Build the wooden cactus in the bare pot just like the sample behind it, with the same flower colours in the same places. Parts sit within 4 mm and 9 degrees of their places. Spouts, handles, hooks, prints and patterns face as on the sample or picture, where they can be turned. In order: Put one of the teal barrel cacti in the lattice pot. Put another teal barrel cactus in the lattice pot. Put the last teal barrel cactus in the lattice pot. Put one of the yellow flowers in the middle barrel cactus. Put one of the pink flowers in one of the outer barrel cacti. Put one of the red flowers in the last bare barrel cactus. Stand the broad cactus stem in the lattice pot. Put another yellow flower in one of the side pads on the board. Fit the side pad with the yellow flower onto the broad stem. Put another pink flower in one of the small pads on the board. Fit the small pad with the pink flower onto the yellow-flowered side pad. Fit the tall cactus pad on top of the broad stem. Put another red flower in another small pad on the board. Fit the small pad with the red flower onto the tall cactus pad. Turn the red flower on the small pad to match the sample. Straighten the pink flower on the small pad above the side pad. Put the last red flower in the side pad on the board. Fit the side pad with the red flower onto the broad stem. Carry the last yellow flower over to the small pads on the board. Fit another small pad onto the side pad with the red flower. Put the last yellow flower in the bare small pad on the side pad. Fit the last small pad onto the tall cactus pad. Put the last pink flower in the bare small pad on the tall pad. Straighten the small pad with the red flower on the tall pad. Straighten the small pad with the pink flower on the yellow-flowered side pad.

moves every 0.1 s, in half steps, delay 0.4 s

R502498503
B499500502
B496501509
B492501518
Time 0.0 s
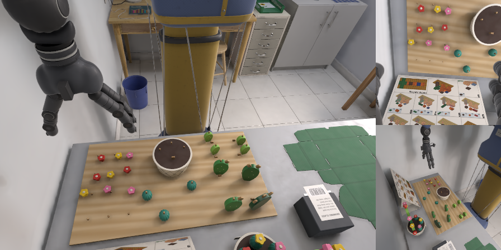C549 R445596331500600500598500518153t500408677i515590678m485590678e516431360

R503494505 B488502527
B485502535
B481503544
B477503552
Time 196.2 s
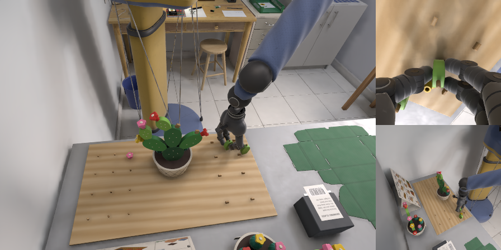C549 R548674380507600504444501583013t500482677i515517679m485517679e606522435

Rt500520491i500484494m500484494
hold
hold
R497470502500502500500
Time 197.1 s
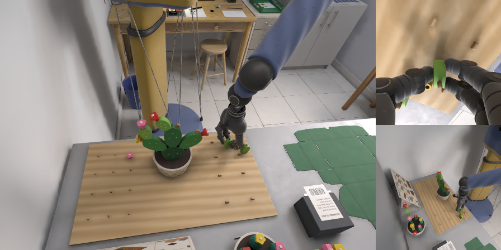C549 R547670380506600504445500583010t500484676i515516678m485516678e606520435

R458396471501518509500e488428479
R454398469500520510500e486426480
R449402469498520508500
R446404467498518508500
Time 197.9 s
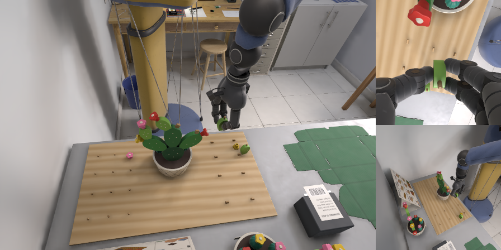C549 R532629369497600503468496595010t500484676i515516678m485516678e604489431

R447498469499512506500
R469524487
R487522499499502503500
hold
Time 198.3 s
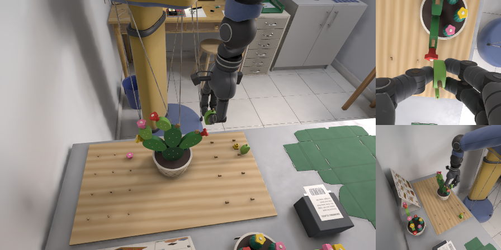C549 R518614360492600503481496598010t500484676i515516678m485516678e599479424

R501496504
hold
hold
R498502504
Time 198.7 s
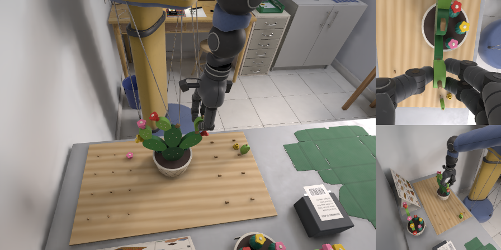C549 R512617357490599504485495599010t500484676i515516678m485516678e596483418

R499506506
R498506504
R498506504
R498506504
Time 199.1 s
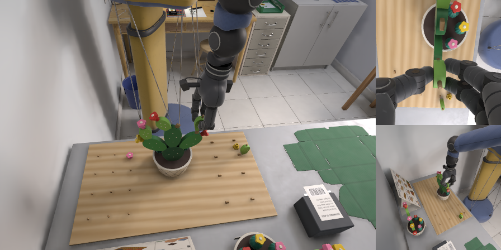C549 R513617357489599503485495599010t500484676i515516678m485516678e596483418

R497508502
hold
hold
hold
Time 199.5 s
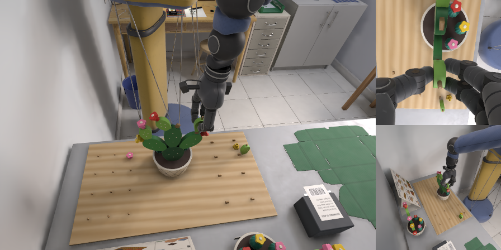C549 R512619357489599503485495599010t500484676i515516678m485516678e596485418

R497508502501500502500
R496516501502500503500
R494518502
R494516502502500499500
hold
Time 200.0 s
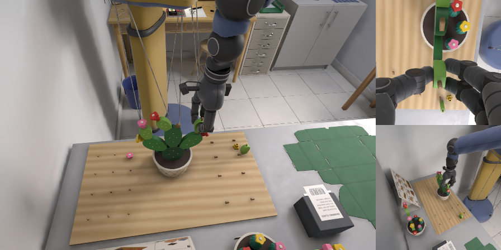C549 R512620357489599503485495599010t500484676i515516678m485516678e596486417

hold
R492506503
hold
hold
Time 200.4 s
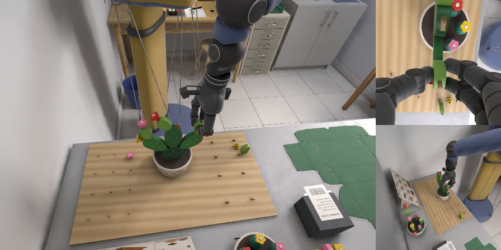C549 R512623357489599505485494599010t500484676i515516678m485516678e596488416

R493500505503496501500
R493496507504492499500e492498488
R493496507504494499500
hold
Rt500518492i500483493m500483493
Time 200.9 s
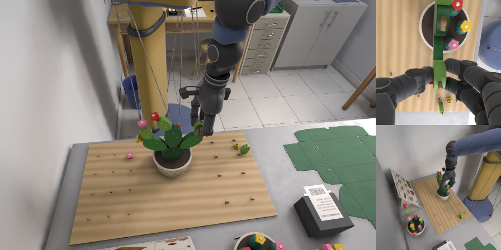C549 R512623357489599505485493599010t500484676i515516678m485516678e596488416

hold
Rt500514494i500487495m500487495
Rt500505498i500496498m500496498
Rt500499500i500501500m500501500
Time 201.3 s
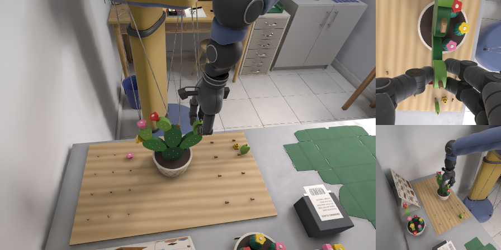C549 R512622358489599507481491598010t500484676i515516678m485516678e595487415

R497496502t500498500i500502500m500502500
Rt500497500i500503500m500503500
Rt500496500i500504500m500504500
R499494503t500490500i500509500m500509500
R499490503m500507500
R501486502i500505500m500505500
R503472501
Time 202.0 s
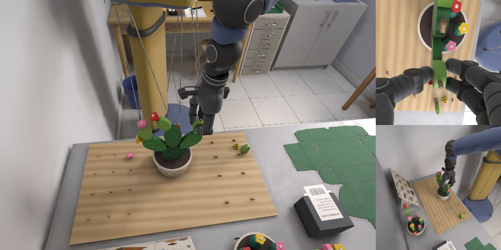C549 R511622358489599507481491598016t500481676i515519678m485519678e595487415

R507456503499500498500
R527452518495504493500t500500501
R551460535493510490500
R566496546492512488500
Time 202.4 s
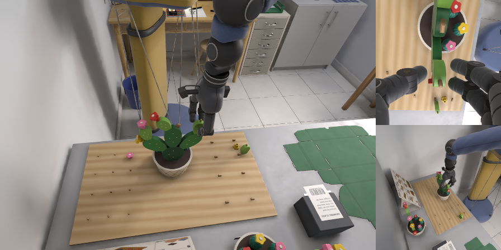C549 R512621358489599507481491598033t500472676i515527678m485527678e595486415

R570538551492512488500
R563566549494512487500
R558574545494512487500
R554578543494512487500e515544519
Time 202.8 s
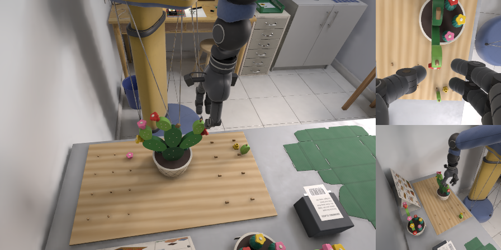C549 R518613360493600505484494599034t500471677i515527678m485527678e597477422

R551578542493512486500
R547580540493512486500
R545584540493512486500
R542588536493510486500
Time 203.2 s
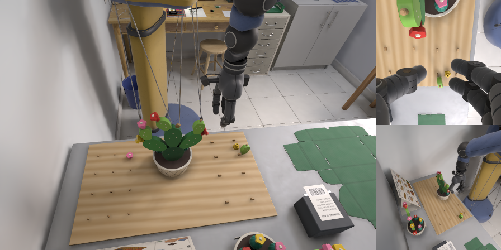C549 R532624370502600500493501600034t500471677i515527678m485527678e602482430

R537590533494510485500
R534590528495512486500
R529586524496512488500
R521568517496508491500e506576523
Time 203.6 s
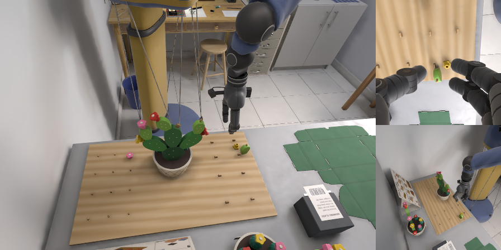C549 R543643378511599494502506600034t500471677i515527678m485527678e606494435

R511546509e507576534
R505522504498500497500e505552525
Re499524506
hold
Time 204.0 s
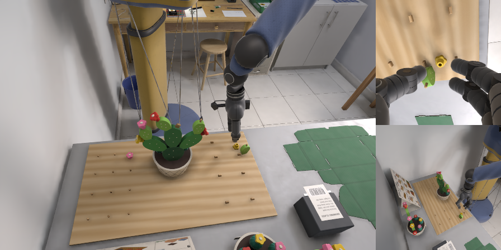C549 R552662383519598489511509599034t500471677i515527678m485527678e608509439

R498498501
Rt500505500i500496500m500496500
R502510499t500504499i500497500m500498500e504534519
R503524498t500510497i500492498m500493498e502564535
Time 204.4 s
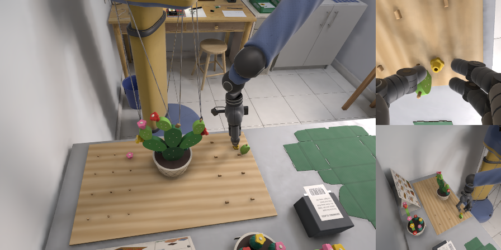C549 R554669384521597488513510599034t500471677i515527678m485527678e609519443

R506532498500502500500t500503499i500498499m500498499e500564532
R505530494t500507498i500495499m500494499e498556526
R502522496t500497501i500501501m500500501e497550524
R500512500t500501500i500499500m500499500e496542522
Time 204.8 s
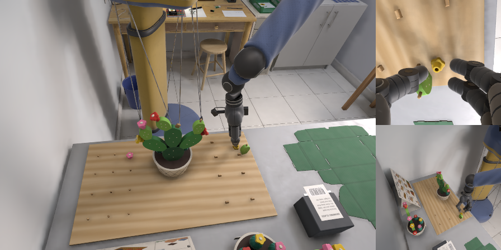C549 R554670383522597487513510599028t500474677i515525678m485525678e609522445

Rt500496502i500502501m500502501e497524514
R498500504t500497501
hold
Ri500503501
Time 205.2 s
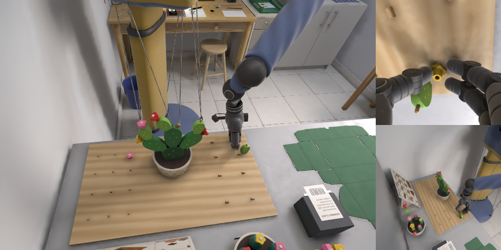C549 R555676382521597488513510599018t500480675i515521677m485521677e610534452

Rt500504500i500498501m500496500
Ri500497501m500495500
Rt500505500
Rt500505500i500496500m500495500
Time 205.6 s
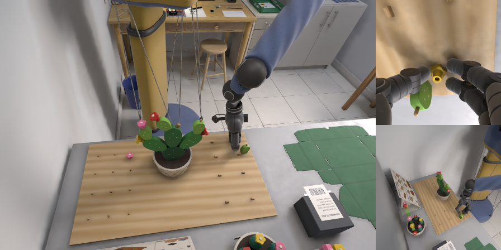C549 R555677382521597487514510599023t500476676i515520677m485522678e610536454

Rt500504500i500496500m500495500
Rt500504500i500496500m500495500
Rt500504500i500496501m500495500
Rt500499500m500500499
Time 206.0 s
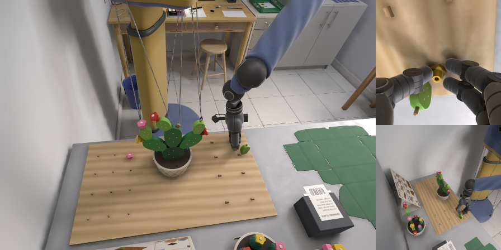C549 R555677382521597488514510599016t500480676i515518678m485518678e610536454

Rt500499500i500496501
Ri500495500m500500499
Ri500495500
Rt500503499i500499499m500499500
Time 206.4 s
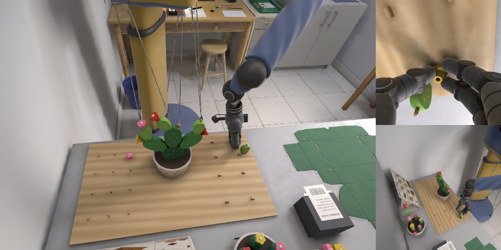C549 R555677382521597487514510599007t500484677i515513678m485515679e610536454

Rt500506498i500498499m500496499
Rt500510497i500496498m500493498
Rt500506498i500497499m500495498
Rm500494498
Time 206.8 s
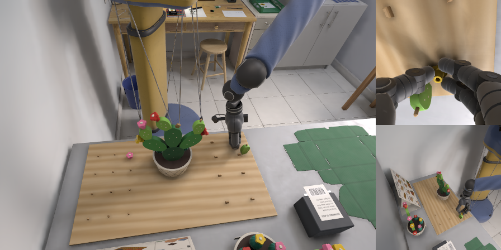C549 R555677382521597487514510599006t500483677i515509678m485515678e610536454

hold
Rm500493498
hold
R498494501t500505498i500497498m500492497
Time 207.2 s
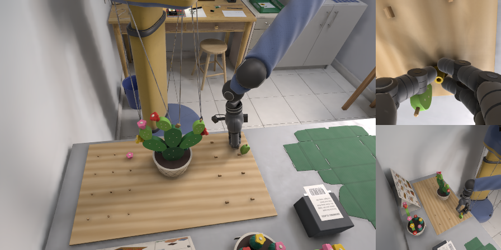C549 R555677382521597487514510599003t500486676i515508677m485516678e609536454

R498478501499498506500t500506497i500496498
R501458502499494513500t500505498i500497499
R505448504498488528500i500499500
R505448504497484541500t500502500i500501501m500494498
R506448498496482547500t500504499m500493498
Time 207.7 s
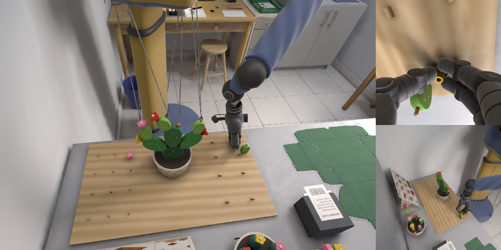C549 R555677382521597487514510599003t500486676i515507677m485515679e610536454

R505454489497482548500t500505498i500499500m500493497
R505472472499482552500t500506497m500492497
R503490459502482552500i500498499
R502504454504482551500t500506498i500498499m500491497
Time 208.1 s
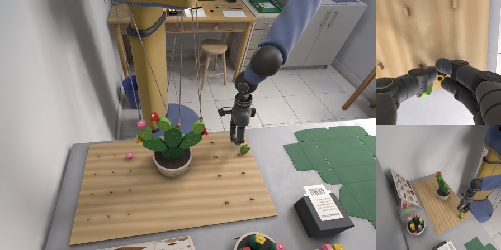C549 R555668382504599487504513599000t500487676i515505676m485515678e613530468

R502512454504482551500
R502514457505482550500
R502514457507484549500
R502514457510486549500
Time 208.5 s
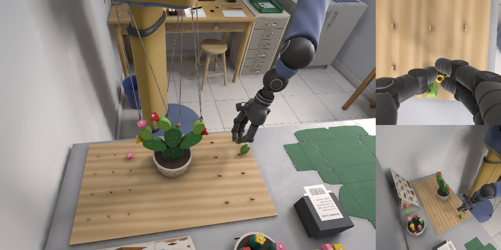C549 R555662376472595486486511598000t500488675i515504676m485514678e614532481

R499516457510486549500
R499516457511488548500
R499518457513490547500t500505498
R496518456514490549500t500504499i500500501
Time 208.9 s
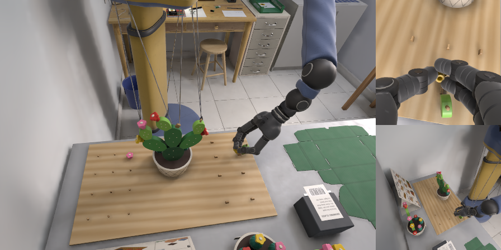C549 R555664366441579485472498596000t500488676i515504676m485515678e611545479

R497524461515492546500t500505498i500499500
R497530475511494536500m500490496
R496530488506496523500t500506497
R497518499t500507497i500499499
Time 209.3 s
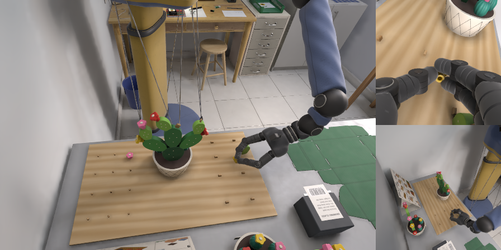C549 R555667356418555485468478592000t500488676i515504676m485515678e605557465

R498502504501500502500t500504499i500501500m500492497
Rt500501500i500503501m500493498
hold
R497500502m500494498
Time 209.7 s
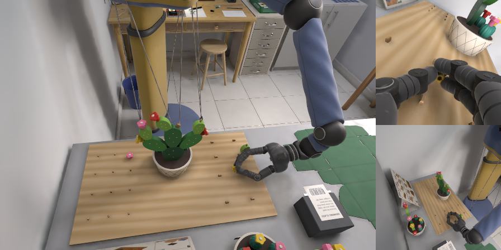C549 R555674350407533484472462588000t500488676i515503676m485514678e596567445

R496508501t500503499
R496514501
R497512499
R498506501
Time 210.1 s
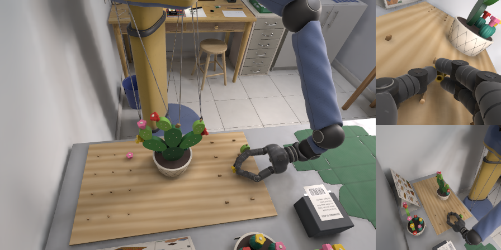C549 R555674350406532485472462588001t500486677i515505676m485514678e595567443

hold
Rt500504499i500499500
Rt500505498i500498499m500493497
Rt500506498m500492497
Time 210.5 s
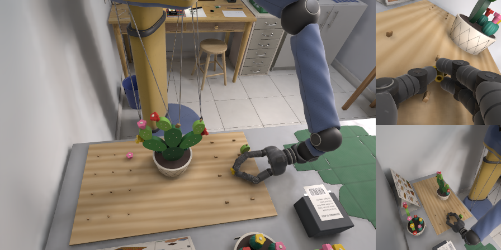C549 R555677349406532485473461588001t500486677i515506677m485514678e594568441

Rt500504498m500494497
Rt500501499i500499500m500498499
Rt500499500i500501500m500501500
Rt500497500i500503500m500502500
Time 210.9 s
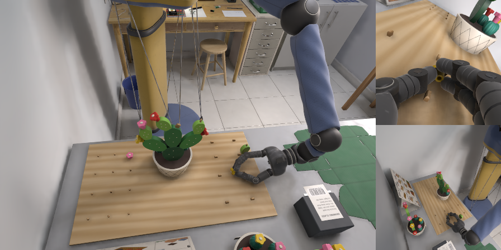C549 R555677349406532485473462588001t500487677i515506677m485514678e594569440

Rt500496500i500505500m500503500
Rt500495500i500505500m500504500
Rt500491500i500516501m500510499
Ri500513502m500506500
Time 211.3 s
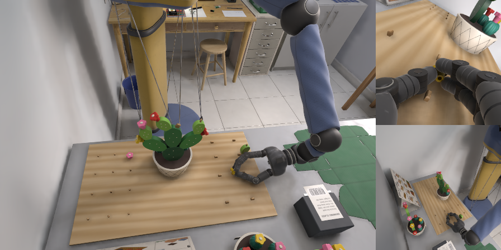C549 R555677349406532485473462588001t500487676i515505676m485515678e594569440

Rm500503500
hold
Rt500498501m500499500
Rt500498501
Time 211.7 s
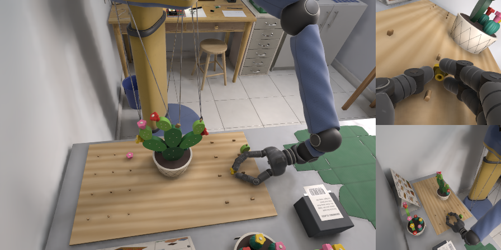C549 R555678349406532485472462588014t500480676i515513676m485520678e594569441

hold
hold
R519490506501500497500t500489501i500508500m500507500
R536482509501500494500t500488501
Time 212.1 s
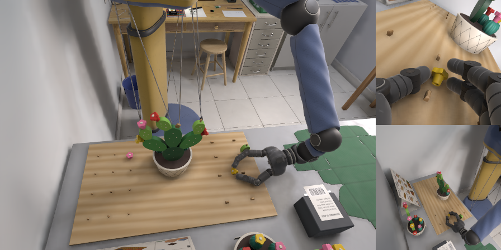C549 R555677349406532485472462588023t500477676i515522678m485523678e594569441

R538478510501502477500i500506500
R524480510501504460500t500499500m500502500
R510472508505504451500t500502499
R491468504504502446500t500503499
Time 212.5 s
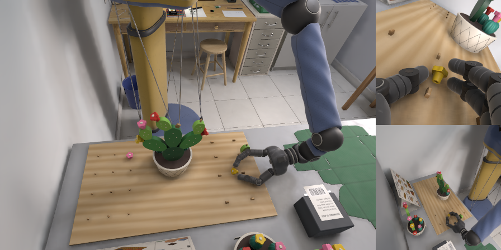C549 R556677350407533485472462588027t500475677i515523678m485524678e594568441

R479468498504504446500
R471474496504504446500t500501500
R468476493504506446500
R468476496505506448500
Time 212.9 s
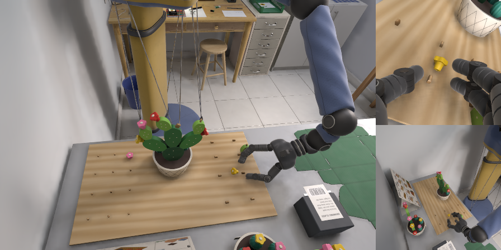C549 R562673351420558488464469588039t500468677i515529678m485529678e602559451

R466476497505506448500
R467478498507506447500
R464480498507506447500
R466488497508506448500
